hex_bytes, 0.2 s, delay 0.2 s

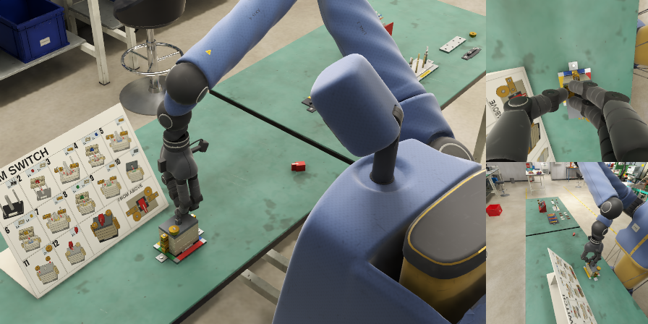R -153 1131 1278, 0 100 -1, 58 -1 -81, 0, tips 0 -9 173, 15 11 176, -15 14 177. Base. Camera 1236, 0 62 79, 100 0 0

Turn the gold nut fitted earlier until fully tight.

8117FB801802806BA4FFF800800800800800800800800800800800800
